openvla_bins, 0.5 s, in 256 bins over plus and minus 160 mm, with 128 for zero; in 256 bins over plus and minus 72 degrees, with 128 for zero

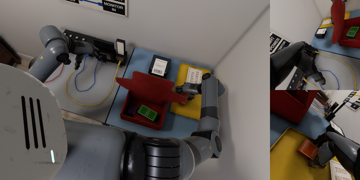R 300 35 1024, -4 41 91, -87 -47 17, 56, tips 17 8 124, 27 82 125, 6 79 125, -13 41 67. L -227 -134 800, -11 46 88, -81 47 -35, 96, tips 17 13 122, 29 -106 123, 6 -107 125, -18 -107 121. Base. Camera 950, 4 -42 -91

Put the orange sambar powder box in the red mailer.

128 128 128 128 128 128 99 129 137 127 128 122 127 128 123 127 128 128 126 128 128 128 128 128 128 255 128 128 128 128 128 128 128 128 128 128 128 128 128 128 128
